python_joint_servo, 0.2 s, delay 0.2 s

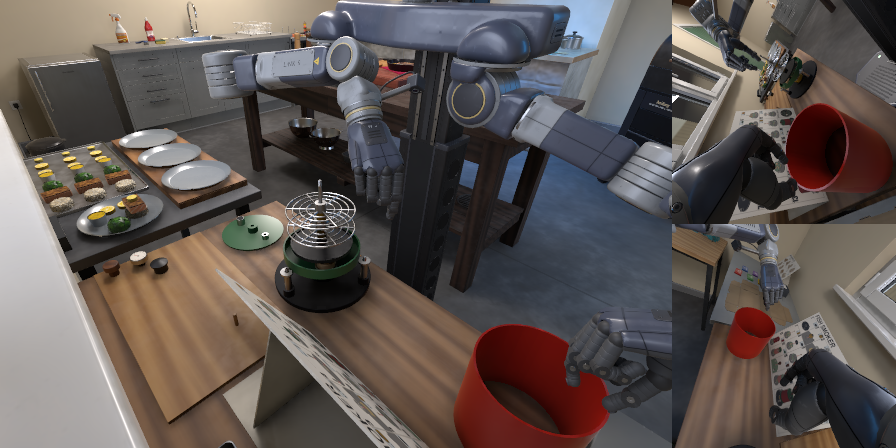R joints -6 94 -80 95 71 -67 45, 339 209 279, -4 7 -100, 49 87 4, 18, tips 15 23 125, 15 70 126, 7 44 74, -10 40 66, -22 39 59. L joints 90 77 -70 52 115 -105 -124, 372 558 203, 38 -7 -92, -8 99 -11, 13, tips 15 -27 124, 15 -66 125, 7 -44 74, -10 -40 66, -21 -39 60. Torso joints 597. Base. Camera 741 526 582, -56 -61 -56, -74 67 0
right.servo_j([-0.097, 1.638, -1.400, 1.662, 1.234, -1.177, 0.791])
right.gripper.move(0.018)
right.move_thumb(0.015, 0.023, 0.125)
right.move_index(0.015, 0.070, 0.126)
right.move_middle(0.007, 0.044, 0.074)
right.move_ring(-0.010, 0.040, 0.066)
right.move_little(-0.022, 0.039, 0.059)
left.servo_j([1.571, 1.343, -1.215, 0.909, 2.013, -1.827, -2.158])
left.gripper.move(0.013)
left.move_thumb(0.015, -0.027, 0.124)
left.move_index(0.015, -0.066, 0.125)
left.move_middle(0.007, -0.044, 0.074)
left.move_ring(-0.010, -0.040, 0.066)
left.move_little(-0.021, -0.039, 0.060)
torso.move(0.597)
base.move(0.000, 0.000, 0.000)

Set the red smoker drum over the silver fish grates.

right.servo_j([-0.434, 1.640, -1.516, 1.332, 1.168, -1.102, 0.648])
right.gripper.move(0.017)
right.move_thumb(0.015, 0.024, 0.125)
right.move_index(0.015, 0.069, 0.126)
right.move_little(-0.021, 0.039, 0.059)
left.servo_j([1.562, 1.336, -1.239, 0.774, 1.948, -1.912, -2.563])
left.gripper.move(0.014)
left.move_thumb(0.015, -0.026, 0.124)
left.move_middle(0.006, -0.043, 0.073)
left.move_little(-0.021, -0.039, 0.059)
torso.move(0.594)
